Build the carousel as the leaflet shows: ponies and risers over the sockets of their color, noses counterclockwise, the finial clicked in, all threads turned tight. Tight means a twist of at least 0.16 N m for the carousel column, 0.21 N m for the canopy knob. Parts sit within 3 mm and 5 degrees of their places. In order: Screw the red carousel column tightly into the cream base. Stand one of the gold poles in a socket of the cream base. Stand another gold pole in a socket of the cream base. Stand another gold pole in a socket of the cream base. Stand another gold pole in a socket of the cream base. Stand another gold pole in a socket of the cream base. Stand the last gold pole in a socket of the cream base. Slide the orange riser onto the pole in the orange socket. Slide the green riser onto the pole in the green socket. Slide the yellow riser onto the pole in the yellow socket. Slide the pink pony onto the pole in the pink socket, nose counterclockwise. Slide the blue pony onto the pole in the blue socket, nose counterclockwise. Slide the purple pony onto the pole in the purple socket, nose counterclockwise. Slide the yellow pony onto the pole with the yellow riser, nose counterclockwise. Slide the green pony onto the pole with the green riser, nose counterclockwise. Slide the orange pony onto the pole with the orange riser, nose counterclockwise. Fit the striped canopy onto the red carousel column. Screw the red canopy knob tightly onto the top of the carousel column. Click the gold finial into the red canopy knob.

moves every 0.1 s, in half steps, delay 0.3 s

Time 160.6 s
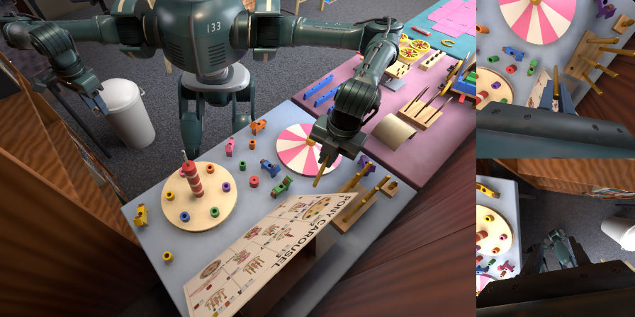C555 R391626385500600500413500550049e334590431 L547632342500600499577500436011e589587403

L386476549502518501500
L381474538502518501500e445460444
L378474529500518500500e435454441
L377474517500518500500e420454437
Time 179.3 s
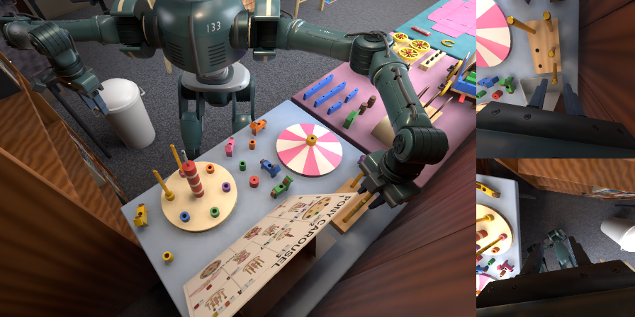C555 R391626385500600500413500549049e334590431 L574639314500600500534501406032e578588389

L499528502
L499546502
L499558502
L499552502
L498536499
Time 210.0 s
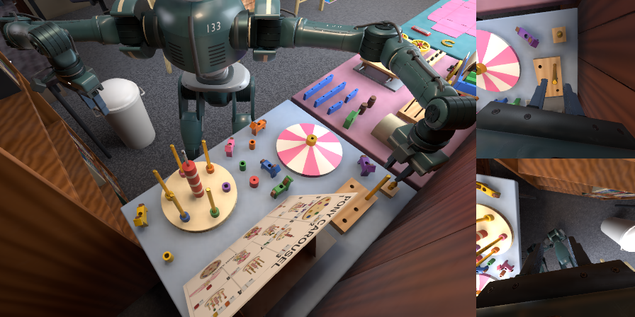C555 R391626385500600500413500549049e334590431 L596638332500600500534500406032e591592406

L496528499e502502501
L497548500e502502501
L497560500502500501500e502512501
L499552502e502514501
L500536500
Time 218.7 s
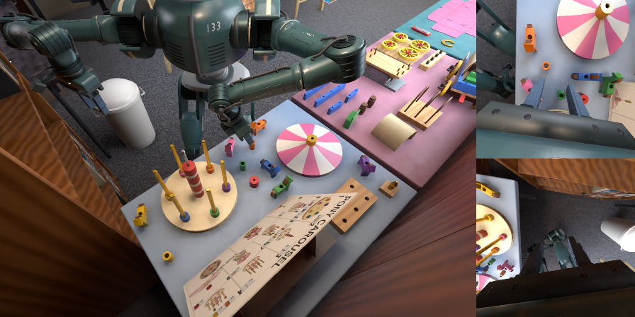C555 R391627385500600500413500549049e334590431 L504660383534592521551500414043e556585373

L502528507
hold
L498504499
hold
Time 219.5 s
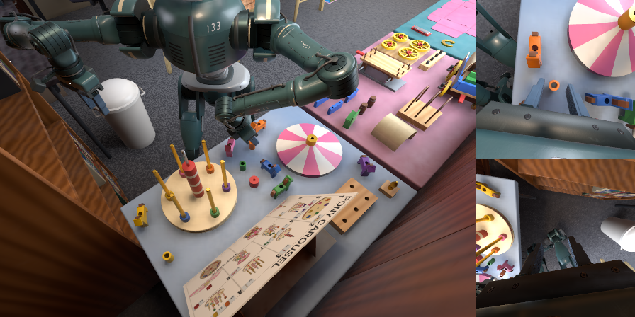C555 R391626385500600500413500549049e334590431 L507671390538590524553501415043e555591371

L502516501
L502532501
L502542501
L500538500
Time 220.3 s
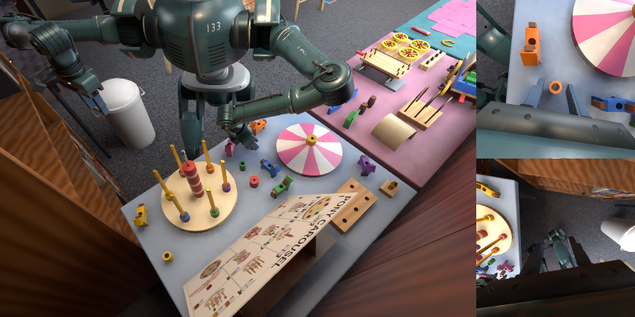C555 R391626385500600500413500549049e334590431 L508680391538589524553501415043e553596370

L500500500500500500460
L500500500500500500462
hold
hold
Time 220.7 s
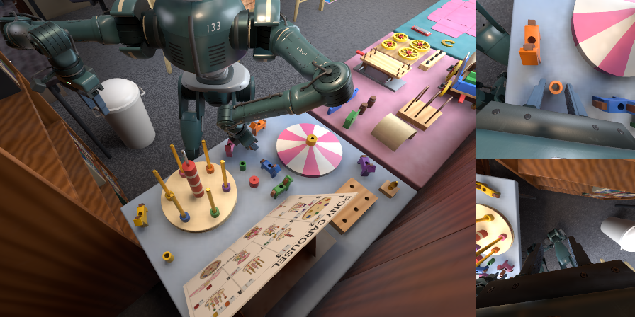C555 R391626385500600500413500549049e334590431 L508680391538590523553500415029e553596370

hold
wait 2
L500486500
L498470499e500476503
L491446496500508500500
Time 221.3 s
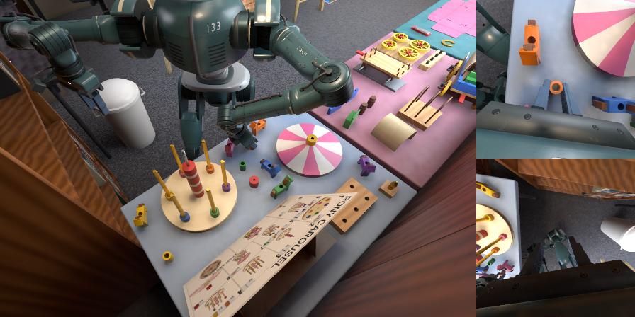C555 R391626385500600500413500549049e334590431 L508680391538590523553500415022e553596370

L481426488500518500500
L464410478500534500500
L448406469501548498500
L437408460501560498500
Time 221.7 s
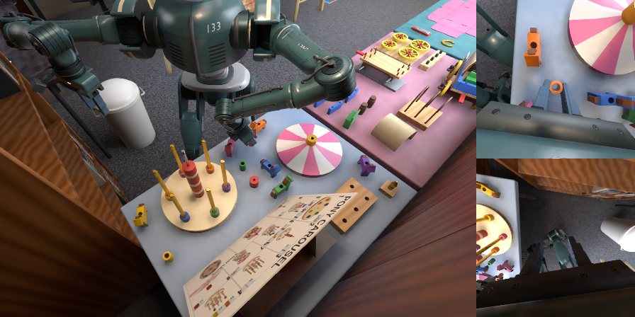C555 R391626385500600500413500549049e334590431 L506670389539590521548500412022e553589370

L429410454500566500500e428444496
L423414452500570500500
L420418453498572499500e428440509
L420422453498572499500e437436517
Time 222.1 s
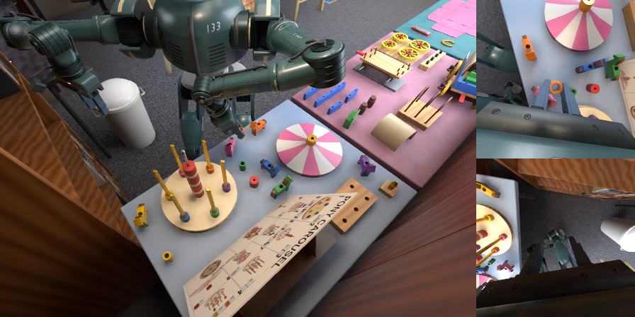C555 R391626385500600500413500549049e334590431 L493650381544590504509500400022e540578369

L422424454500570500500e447444520
L431434458500562500500e460450523
L444448465500550500500e469458522
L455464474500534500500
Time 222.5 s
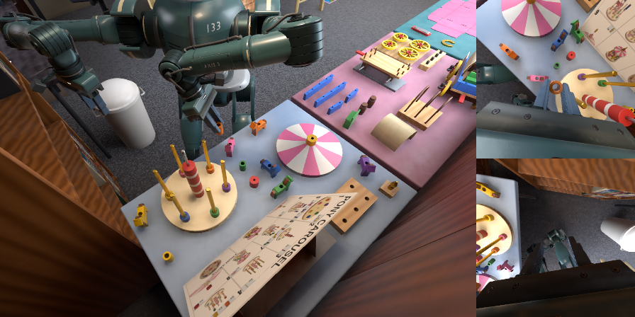C555 R391626385500600500413500549049e334590431 L477633372540590482459501409022e527566372

L464480481500520500500
L480498487
L491512496
L498514499
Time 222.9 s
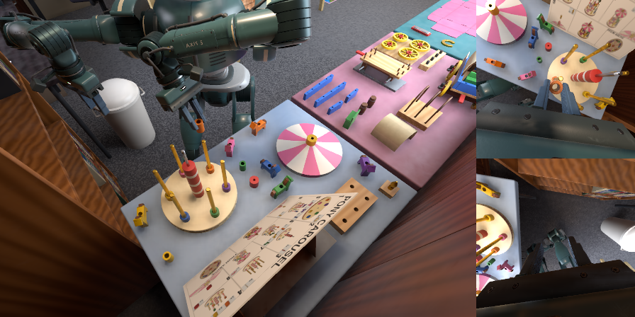C555 R391626385500600500413500549049e334590431 L467625366534590473436501423022e521560374

hold
L500502500
hold
hold
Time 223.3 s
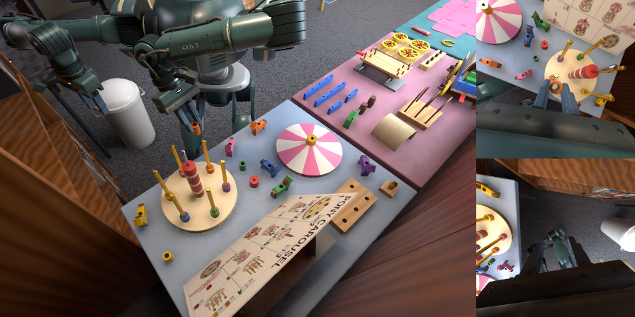C555 R391626385500600500413500549049e334590431 L466627365534590472436501423022e520561374

L508502493
L515504486
L520508483
L520512483
L515514486
L509514492502500501500
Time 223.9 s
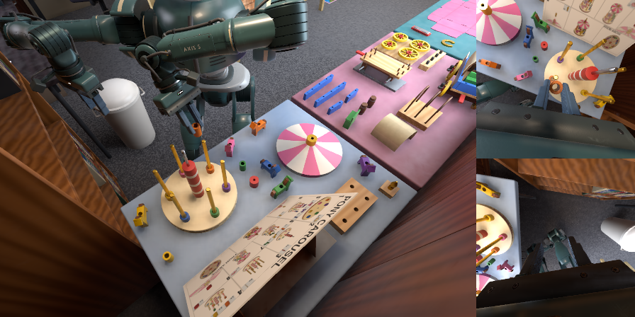C555 R391626385500600500413500549049e334590431 L467628363534590472436501423022e522562373

L504512495
L501510498
L500510500
L500512500
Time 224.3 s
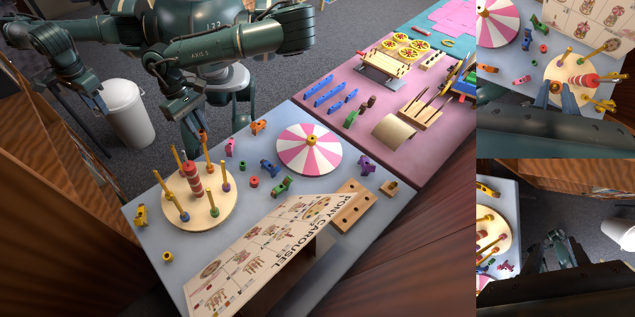C555 R391626385500600500413500549049e334590431 L470630361534590473436501423022e525564372

L500518500
L500520500
L500514500
hold
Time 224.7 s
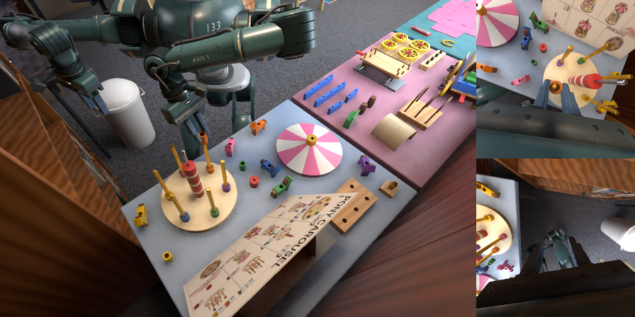C555 R391626385500600500413500549049e334590431 L470633361534590473436501423022e525565372

hold
hold
L499520502e496502499
L499540502
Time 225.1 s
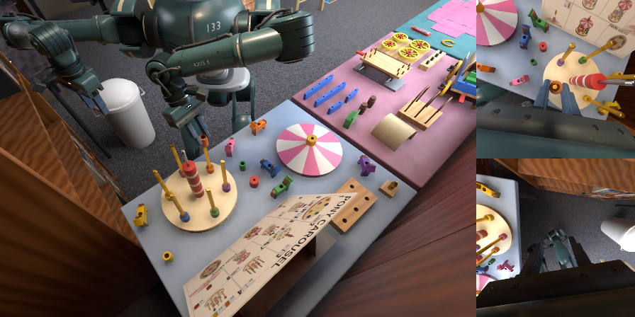C555 R391626385500600500413500549049e334590431 L470635361534590473436501423022e524566371

L500558500
L498566499
L500576500
L500580500499500502500
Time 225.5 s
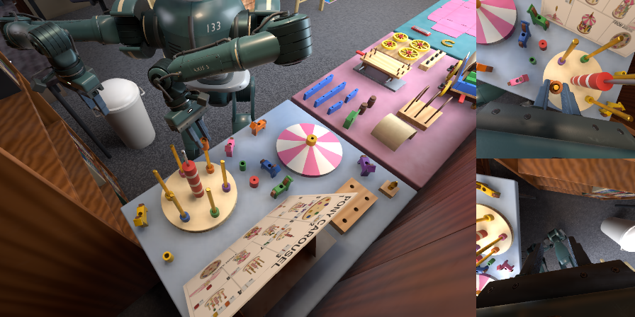C555 R391626385500600500413500549049e334590431 L470642361534590473436501423022e523569370

L500574500e484538488
L499564502e482532491
L497550500e485526494
L500540500e488520496
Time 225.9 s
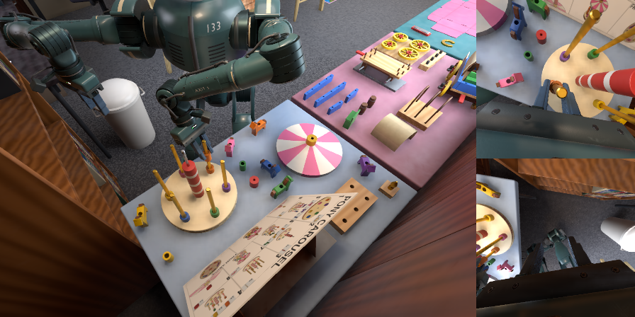C555 R391626385500600500413500549049e334590431 L470658361534590472436500423022e520578367

L500528500e495516496
L500516500
hold
hold
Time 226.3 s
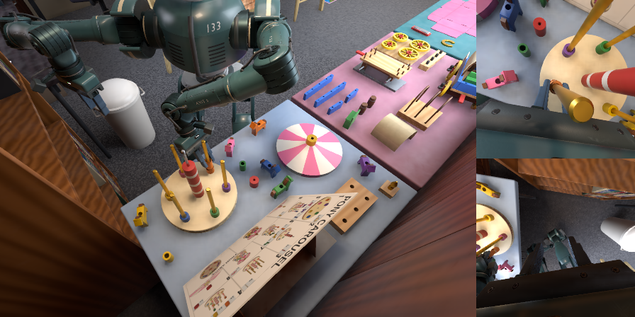C555 R391626385500600500413500549049e334590431 L470667361533590472436500423022e517582366

hold
L500504500500500500514
hold
hold
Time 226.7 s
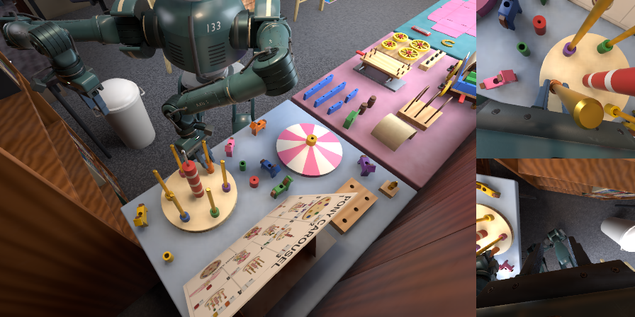C555 R391626385500600500413500549049e334590431 L470668361534590472436500423022e517583366

hold
L500492500
L500478500
L500452500
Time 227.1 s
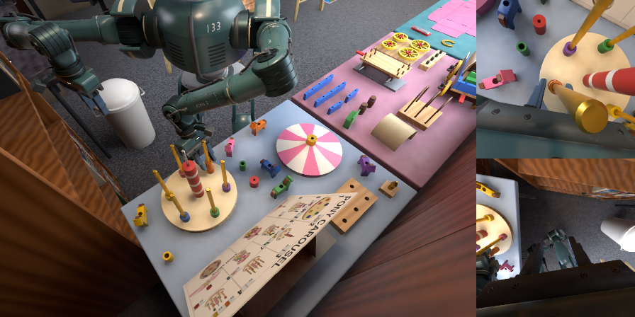C555 R391626385500600500413500549049e334590431 L470668361534590472436500423036e517583365

L500422500
L501404498500498500500
L504400498500496500500e523442520
L508404493501490498507e520448520
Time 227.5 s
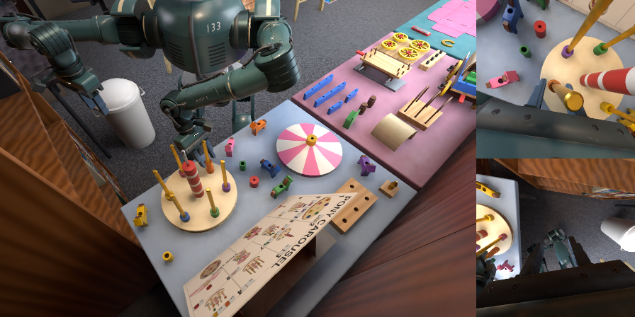C555 R391626385500600500413500549049e334590431 L470661361533590472436500423036e518580366

L511410488501480498500e516456519
L516422482500466500500
L521432476500454500500
L528442473500440500500
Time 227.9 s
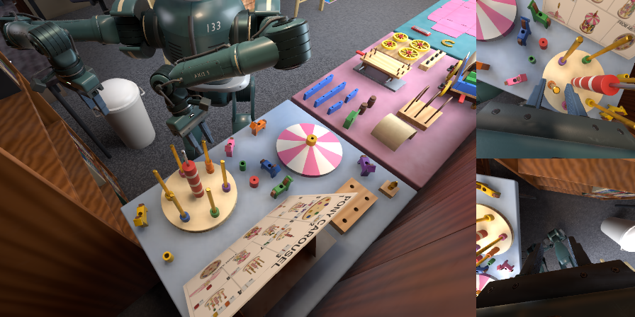C555 R391626385500600500413500549049e334590431 L471639359536590475442500419043e524567371

L532454471501428498500e500470517
L535466474501420498500e498470516
L533476480498418499500e504486508
L532488484500418500500e513502500
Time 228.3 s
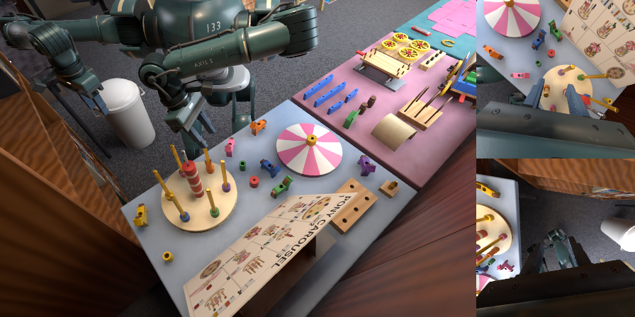C555 R391626385500600500413500549049e334590431 L477626354543590492480501402043e526562373

L530496490500418500500e517508498
L528500496500418500500e524508498
L526504502500416500500e533508500
L526510509500416500500e542506501
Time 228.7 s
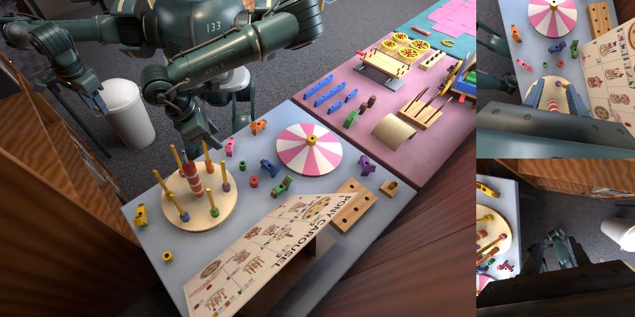C555 R391626385500600500413500549049e334590431 L483623351540590518539501408043e528561374

L525516514500416500500e554512501
L523520520500418500500
L520526523500418500500
L520536527500418500500
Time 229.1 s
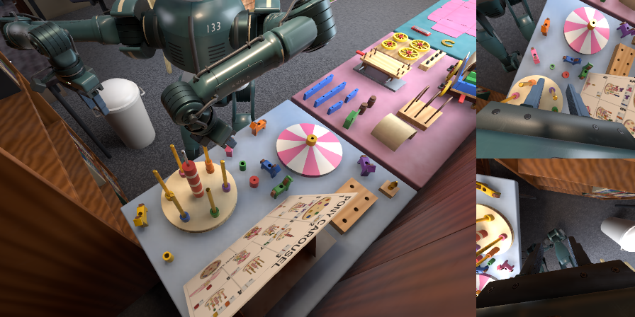C555 R391626385500600500413500549049e334590431 L489624352523590537584501446043e537563374

L520544530500420500500e587534518
L519554532500426500500e584538521
L516562532500434500500e576542522
L511562528500446500500e561544519
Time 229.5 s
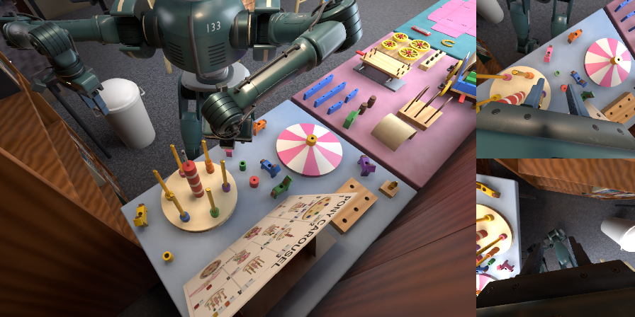C555 R391626385500600500413500549049e334590431 L493632358499590544600500503043e553567378

L509558522500462500500
L508564519500480500500
L508580519500492500500
L508594516
